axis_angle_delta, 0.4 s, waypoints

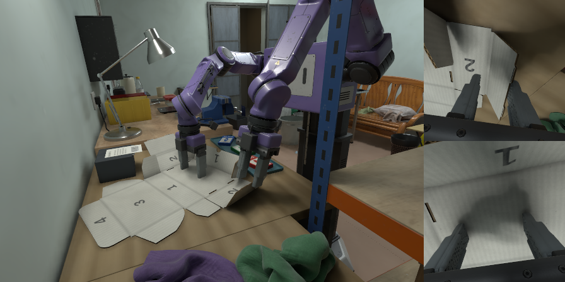R 594 28 15, 1 0 -100, -22 97 0, 80. L 535 246 63, 23 -4 -97, -17 98 -9, 41. Base. Camera 849 636 340, -45 -83 -33, -87 50 -6

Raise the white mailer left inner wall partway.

right position: -0.3 0.1 -1.7; rotation: -0.19 0.98 0.02 0.7
left position: 0.7 -0.4 -0.6; rotation: -0.30 0.94 0.18 12.9; gripper: 0.1
base: 0.0 0.0 0.0
